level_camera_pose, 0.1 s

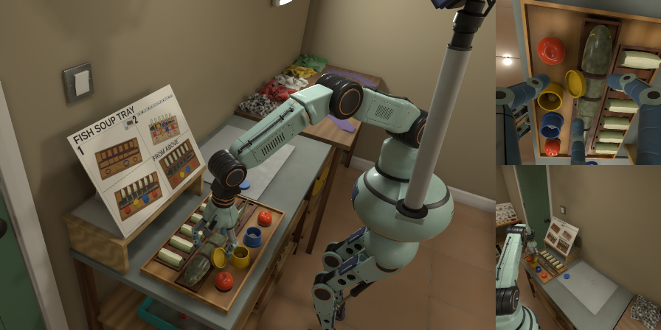R 0 766 734, -3 100 0, -67 -2 75, 82, tips 0 -49 147, 42 25 147, -42 24 146. Base. Camera 885, 6 56 83, 99 -11 0
R500691433497600500433498575082t500500500i500500500m500500500 B500500500

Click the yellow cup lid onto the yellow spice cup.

R499693436496600501459497591082
